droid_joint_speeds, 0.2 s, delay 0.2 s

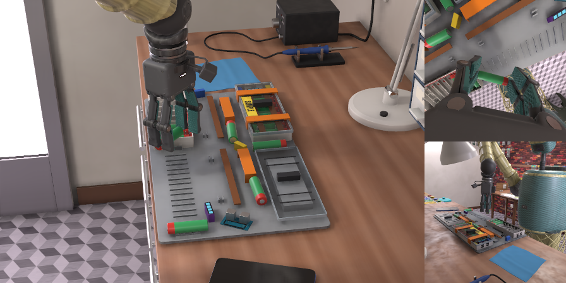R joints 143 12 50 111 -43 -58 105, 605 71 81, 2 -1 -100, -64 -77 -1, 64. Torso joints 493. Camera 618 -1033 713, 4 86 -51, 100 -6 -2

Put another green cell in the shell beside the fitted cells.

[-0.25, -0.03, 0.34, -0.11, -0.29, -0.23, -1.16, 0.51, -0.003]
